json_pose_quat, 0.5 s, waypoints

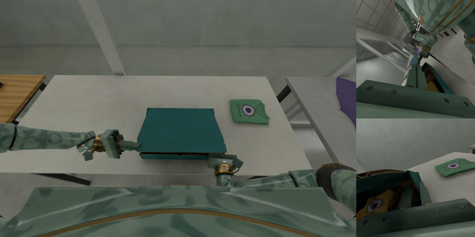R 343 -179 128, 99 -5 -14, -7 -99 -11, 20. L 287 154 201, -12 -99 5, -41 0 -91, 2. Base. Head 0 57. Camera 99 0 691, 54 0 -84, 0 -100 0
{"right": {"position": [0.343, -0.179, 0.128], "rotation": [0.019, -0.752, 0.063, -0.656], "gripper": 0.020}, "left": {"position": [0.287, 0.154, 0.201], "rotation": [0.195, 0.102, -0.681, 0.698], "gripper": 0.002}, "base": [0.000, 0.000, 0.000], "head": [0.000, 1.000]}

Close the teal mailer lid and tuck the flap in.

{"right": {"position": [0.306, -0.179, 0.134], "rotation": [0.056, -0.755, 0.021, -0.653], "gripper": 0.023}, "left": {"rotation": [0.194, 0.102, -0.679, 0.700], "gripper": 0.000}, "head": [0.000, 0.998]}
